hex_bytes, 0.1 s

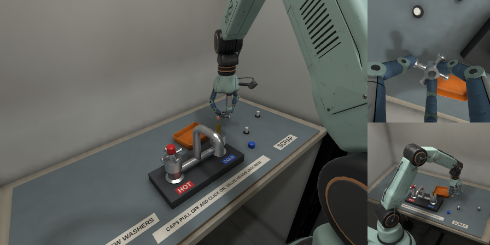R 130 353 647, 0 100 -1, -81 -1 -59, 33, tips 0 -31 146, 14 15 143, -15 15 143. Base. Camera 456, -4 51 86, 100 8 0

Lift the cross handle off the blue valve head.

79B7778A3800800800DED8008008008008008007FC7F07FE800800800
